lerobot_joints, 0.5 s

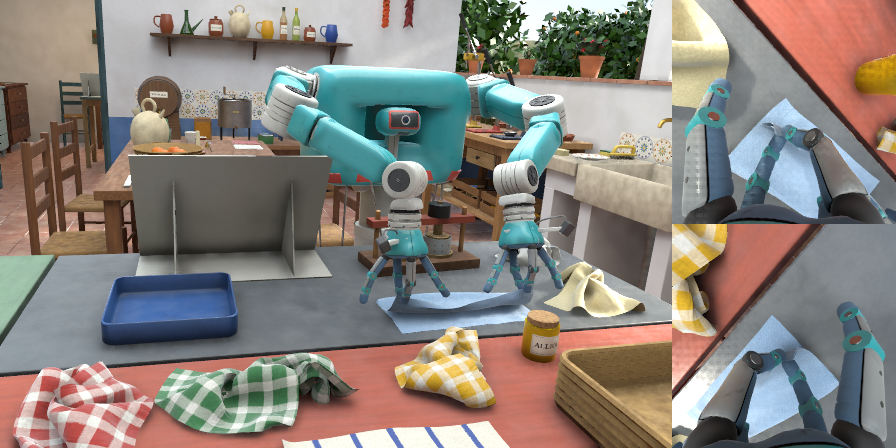R joints 81 34 -92 61 -91 63 50, 604 -196 51, 17 -2 -99, -98 8 -17, 0, tips 0 -6 123, 75 0 122, 0 6 124, -84 0 118. L joints 86 18 -96 56 -100 56 58, 618 59 55, 36 -2 -93, 93 -8 36, 0, tips 0 6 124, 75 0 122, 0 -6 124, -81 0 120. Torso joints 477. Base. Camera 1489 -644 452, -91 32 -26, 32 95 4
{"right_j1.pos": 81.4, "right_j2.pos": 34.2, "right_j3.pos": -92.3, "right_j4.pos": 61.4, "right_j5.pos": -91.0, "right_j6.pos": 62.9, "right_j7.pos": 49.8, "right_grip.pos": 0, "right_thumb_x.pos": 0.0, "right_thumb_y.pos": -6.5, "right_thumb_z.pos": 123.4, "right_index_x.pos": 75.4, "right_index_y.pos": 0.0, "right_index_z.pos": 121.5, "right_middle_x.pos": 0.0, "right_middle_y.pos": 6.4, "right_middle_z.pos": 124.2, "right_ring_x.pos": -83.9, "right_ring_y.pos": 0.0, "right_ring_z.pos": 118.2, "left_j1.pos": 85.9, "left_j2.pos": 17.9, "left_j3.pos": -95.9, "left_j4.pos": 55.8, "left_j5.pos": -100.0, "left_j6.pos": 55.9, "left_j7.pos": 57.7, "left_grip.pos": 0, "left_thumb_x.pos": 0.0, "left_thumb_y.pos": 5.9, "left_thumb_z.pos": 124.0, "left_index_x.pos": 74.8, "left_index_y.pos": 0.0, "left_index_z.pos": 122.0, "left_middle_x.pos": 0.0, "left_middle_y.pos": -6.2, "left_middle_z.pos": 124.1, "left_ring_x.pos": -81.1, "left_ring_y.pos": 0.0, "left_ring_z.pos": 120.0, "t1.pos": 477.2, "forward.pos": 0.0, "left.pos": 0.0, "turn_left.pos": 0.0}

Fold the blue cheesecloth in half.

{"right_j1.pos": 79.0, "right_j2.pos": 28.9, "right_j3.pos": -91.7, "right_j4.pos": 50.6, "right_j5.pos": -90.2, "right_j6.pos": 61.3, "right_j7.pos": 43.9, "right_grip.pos": 0, "right_thumb_x.pos": 0.0, "right_thumb_y.pos": 23.5, "right_thumb_z.pos": 97.9, "right_index_x.pos": 75.0, "right_index_y.pos": 0.0, "right_index_z.pos": 121.7, "right_middle_x.pos": 0.0, "right_middle_y.pos": -34.2, "right_middle_z.pos": 81.7, "right_ring_x.pos": -85.3, "right_ring_y.pos": 0.0, "right_ring_z.pos": 117.6, "left_j1.pos": 82.7, "left_j2.pos": 11.9, "left_j3.pos": -95.1, "left_j4.pos": 43.1, "left_j5.pos": -98.7, "left_j6.pos": 53.6, "left_j7.pos": 50.5, "left_grip.pos": 0, "left_thumb_x.pos": 0.0, "left_thumb_y.pos": -26.3, "left_thumb_z.pos": 97.3, "left_index_x.pos": 74.9, "left_index_y.pos": 0.0, "left_index_z.pos": 121.9, "left_middle_x.pos": 0.0, "left_middle_y.pos": 33.9, "left_middle_z.pos": 82.3, "left_ring_x.pos": -84.7, "left_ring_y.pos": 0.0, "left_ring_z.pos": 116.8, "t1.pos": 477.2, "forward.pos": 0.3, "left.pos": 0.0, "turn_left.pos": 0.0}
